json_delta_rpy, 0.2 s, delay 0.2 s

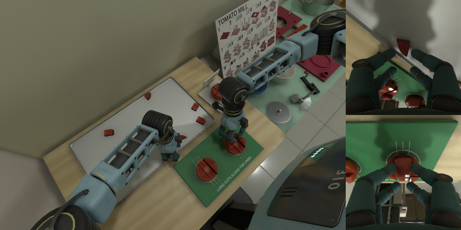R 254 -116 924, -41 0 -91, 0 -100 0, 20, tips 19 -18 131, 19 18 131, -19 13 130, -19 -13 130. L 362 91 890, -21 -11 -97, 70 -71 -8, 24, tips 18 20 131, 19 -21 131, -19 -20 131, -19 21 131. Base. Camera 247 207 1554, 31 -29 -90, -64 -76 2

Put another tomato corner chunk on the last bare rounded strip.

{"right": {"position": {"x": -0.7, "y": -0.1, "z": -1.6}, "grip": 0.05}, "left": {"position": {"x": 0.5, "y": 0.3, "z": -1.6}}}
